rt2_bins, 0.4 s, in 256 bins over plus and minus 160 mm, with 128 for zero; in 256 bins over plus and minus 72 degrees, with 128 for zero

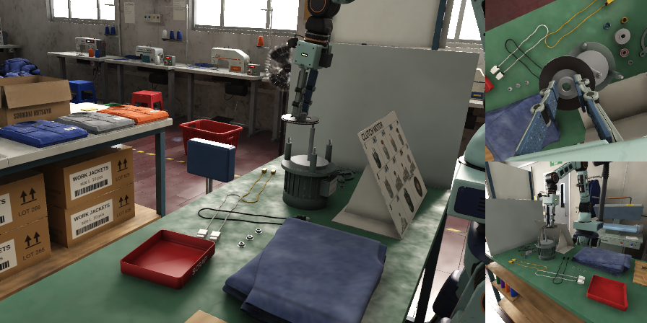R 522 -40 302, 14 -2 -99, -9 -100 0, 30. Base. Camera 64 1067 520, 48 -82 -31, -86 -51 5

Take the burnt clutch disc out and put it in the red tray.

0 142 198 103 128 128 141 255 128 128 128
